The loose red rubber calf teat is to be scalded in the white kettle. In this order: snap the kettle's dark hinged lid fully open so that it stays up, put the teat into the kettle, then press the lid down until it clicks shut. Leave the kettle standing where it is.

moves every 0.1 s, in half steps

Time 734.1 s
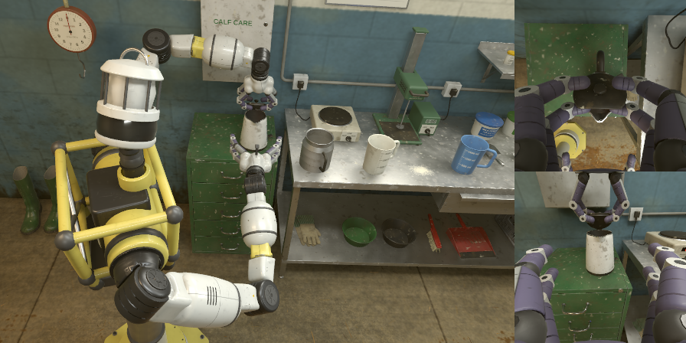C540 R517790657501506600600500499202t529383735i529617734m471617735r471383734e523823462 L517774721499594535600501501040t530534710i529468709m471468709r471532709e401684685

L499528467477500498500
L502518461480500500500e497522512
L501510459483500499500
L500514461483500499500m500499500
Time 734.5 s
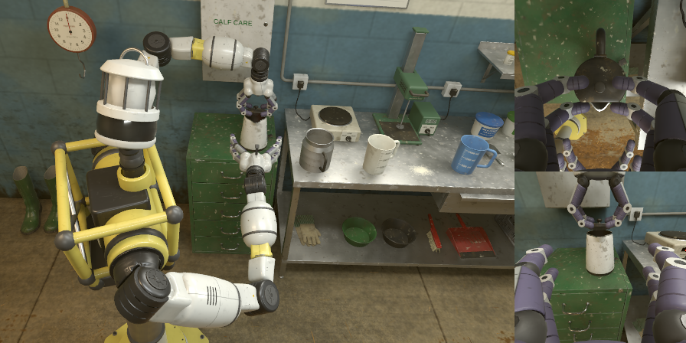C540 R517790657501506600600500499202t529383735i529617734m471617735r471383734e523823462 L517779711500598519600500501043t530535711i529466711m471466711r471535711e400688688

L499518467485500500500
L500522480489500500500
L501518487492500499500
L499514493
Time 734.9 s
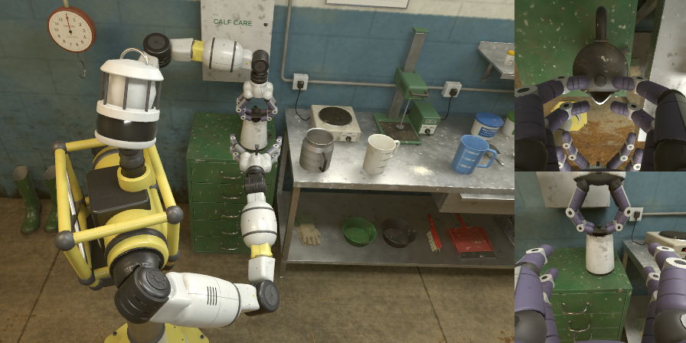C540 R517790657501506600600500499202t529383735i529617734m471617735r471383734e523823462 L517783706500599512600500501044t530535711i529466711m471465711r471535711e400690689

L499514497497500501500
L500514500
L500516500
L500520500
